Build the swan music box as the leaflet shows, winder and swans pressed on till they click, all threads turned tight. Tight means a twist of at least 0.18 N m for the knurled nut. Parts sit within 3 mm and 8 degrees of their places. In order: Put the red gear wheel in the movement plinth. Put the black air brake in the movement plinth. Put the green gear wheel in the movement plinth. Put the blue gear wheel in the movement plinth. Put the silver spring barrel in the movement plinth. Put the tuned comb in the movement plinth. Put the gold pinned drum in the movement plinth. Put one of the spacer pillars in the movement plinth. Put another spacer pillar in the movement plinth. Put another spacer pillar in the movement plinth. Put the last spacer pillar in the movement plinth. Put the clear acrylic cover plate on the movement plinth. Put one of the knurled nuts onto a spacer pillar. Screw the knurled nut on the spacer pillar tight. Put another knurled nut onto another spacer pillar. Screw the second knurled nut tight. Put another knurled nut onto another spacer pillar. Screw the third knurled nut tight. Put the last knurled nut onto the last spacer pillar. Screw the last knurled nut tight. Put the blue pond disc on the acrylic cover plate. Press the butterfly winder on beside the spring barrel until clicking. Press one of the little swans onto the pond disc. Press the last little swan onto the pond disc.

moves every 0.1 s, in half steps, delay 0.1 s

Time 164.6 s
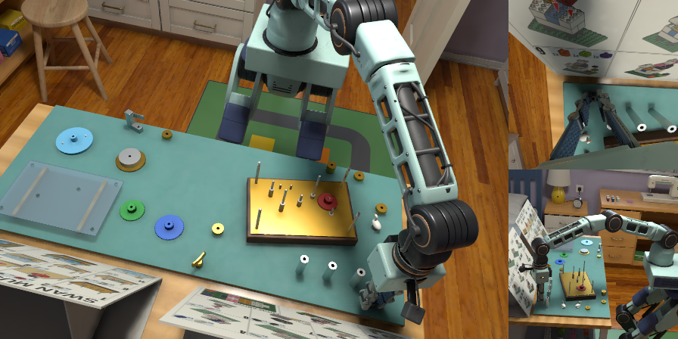C551 R573681320500600501401500489018e554590402

R500456500
R500438500
R500434500
R499428504500498500500
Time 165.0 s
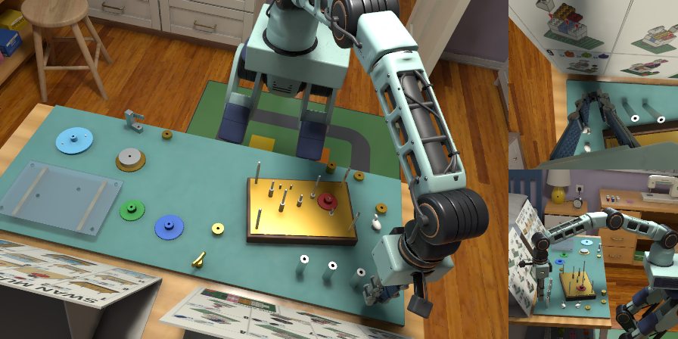C551 R573673320500600500401500489018e554586404

R498430511500496500500
R490434527500488500500
R483448547500480500500
R475464570502472500500
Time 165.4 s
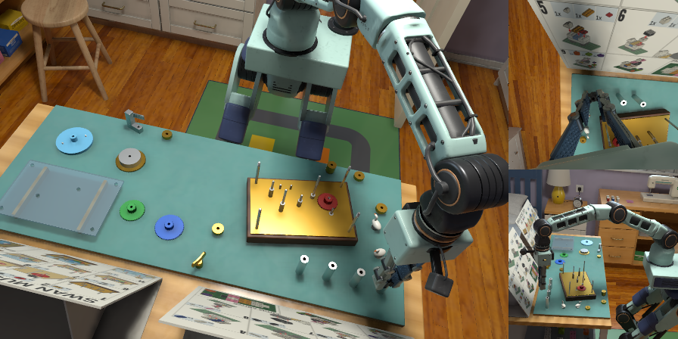C551 R572658323500600500401500484018e553577408

R473478585502466500500
R470488589502464500500
R468492592502462501500
R468494590502462501500
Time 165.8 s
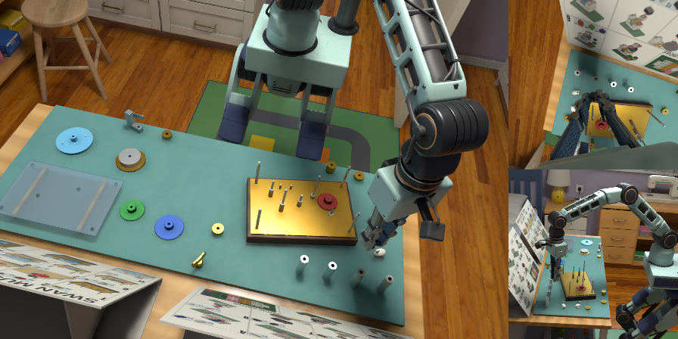C551 R567652340501600500408500461018e546556422

R469498587502462500500
R474512582502466500500
R478530571502472501500
R483550549502480501500
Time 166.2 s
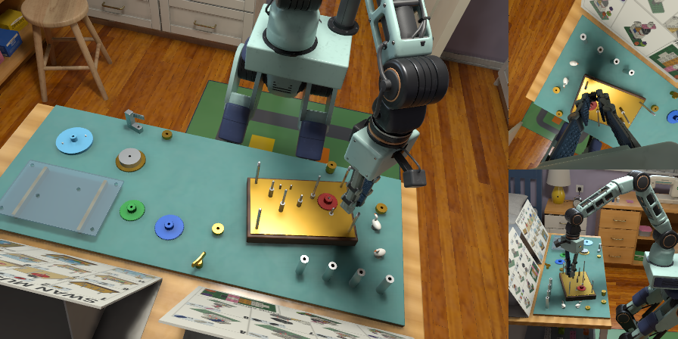C551 R560653359501600499422500437018e540544436

R488558528502488500500
R495548512
R499534506500498500500
R500518502
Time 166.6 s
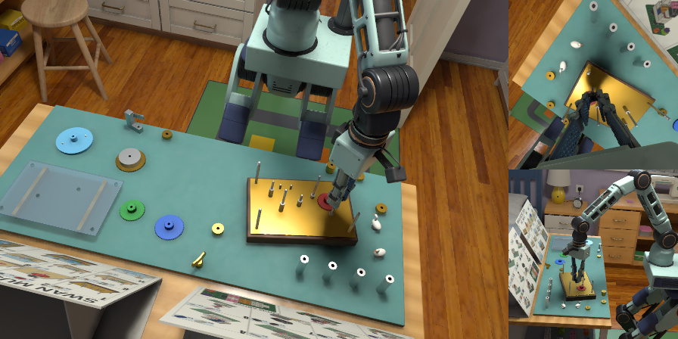C551 R558663366500600501429501429018e539544436

R500510500
hold
hold
hold
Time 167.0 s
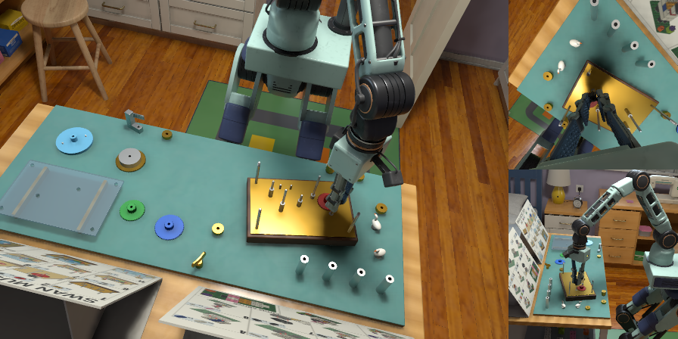C551 R558666367500600500430501429018e539544435

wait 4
R500502500
R500506500500500502500
R500508502
R500508502
R500508500
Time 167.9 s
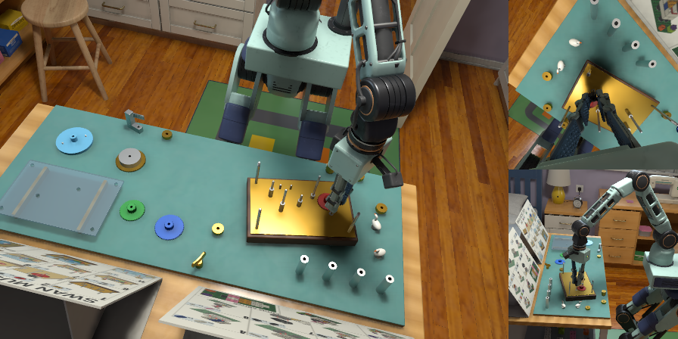C551 R558667367500600501430500429018e540545434

R500510500
R500514500
R500518500
R500520500
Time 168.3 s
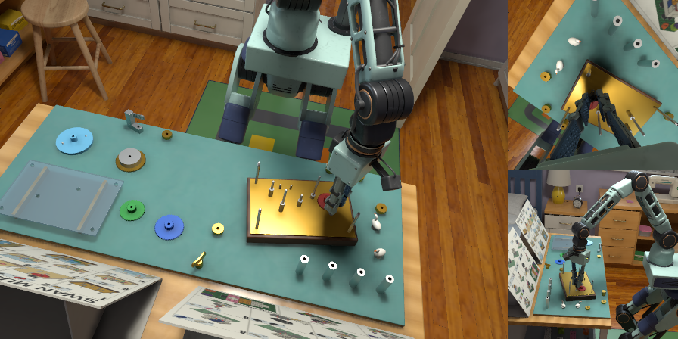C551 R558670367499600501430500429018e540546433

R500518500
R500512500
R500506500
hold
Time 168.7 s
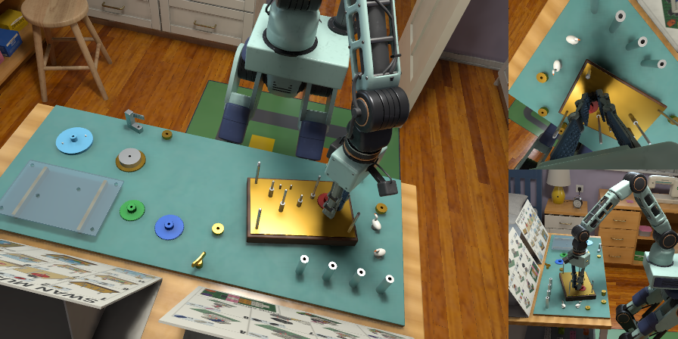C551 R558673367500600501430500429018e540547431

hold
hold
R500500500500500500510
R500500500500500500508
hold
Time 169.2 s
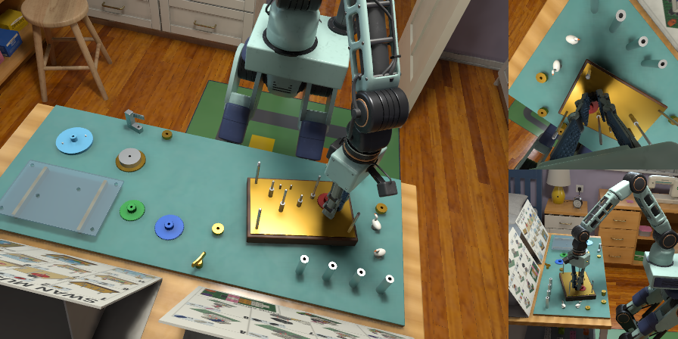C551 R558674367500600501430500429021e540547431

hold
R500490500
R500470500
R500450500
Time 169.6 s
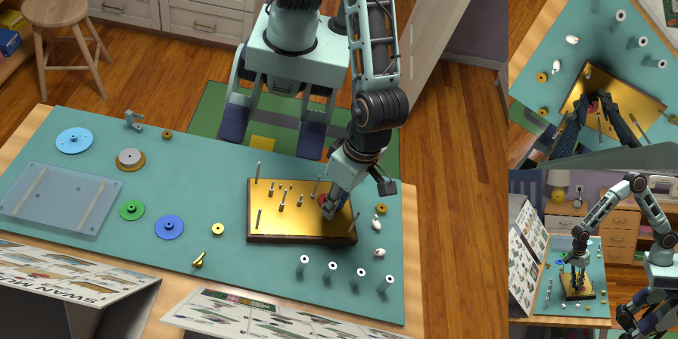C551 R558673367499600501430500429026e540547432

R500438500
R496434499
R487434499
R473438500500500500505
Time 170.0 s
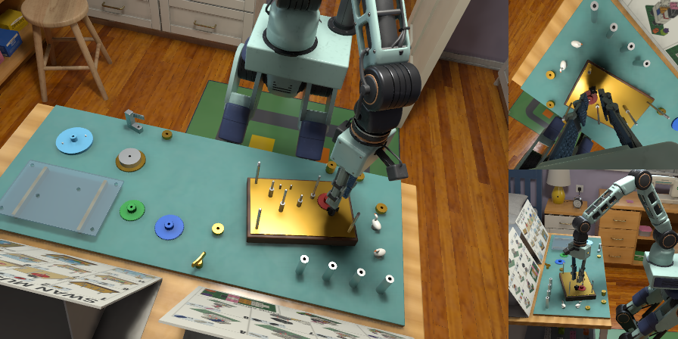C551 R558660367499600500430500429026e539542438

R457446500
R434464499
R413488498
R399506499
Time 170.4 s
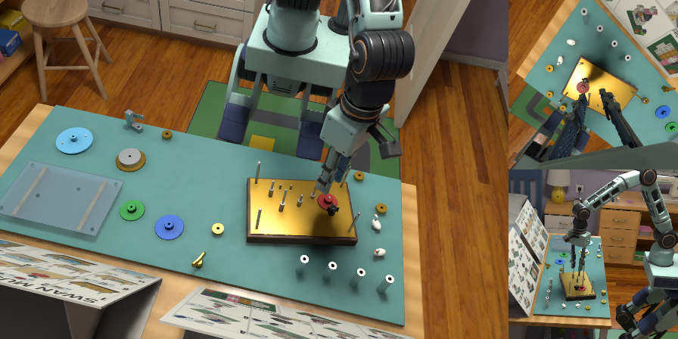C551 R548649367500600500430500429031e536539444

R395518500
R398522502
R397522500
R397522500
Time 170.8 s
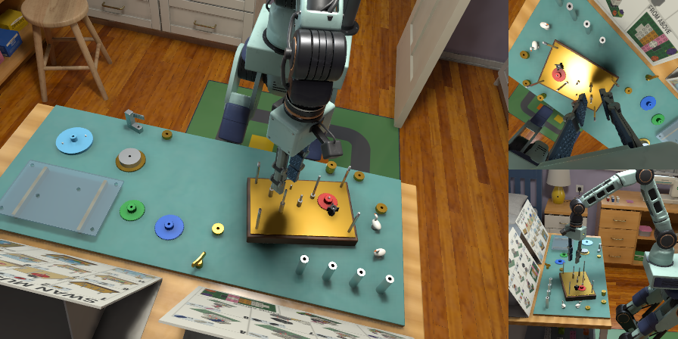C551 R526652367500600500430500429031e529539444

R397522500
R399522499
R395522500
R397522500
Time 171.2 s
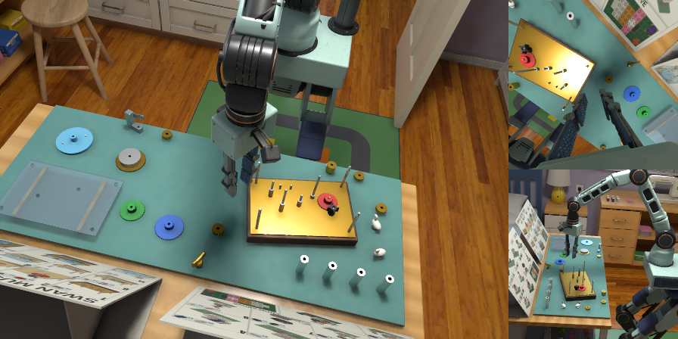C551 R506656367500600501430500429031e520543441

R397522500
R397522500
R399522499
R398522502
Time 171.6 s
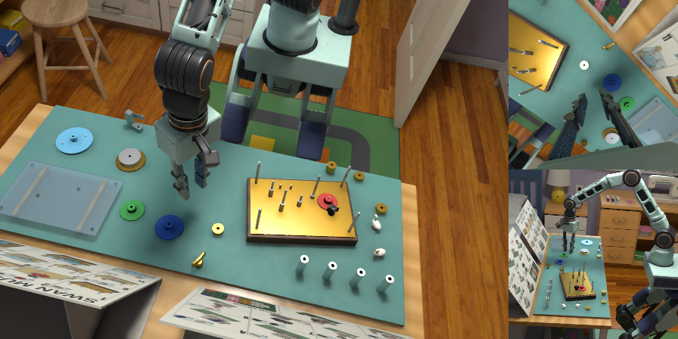C551 R481661368500600501430501429031e510548438

R397522500
R403524500
R420530501
R445530501
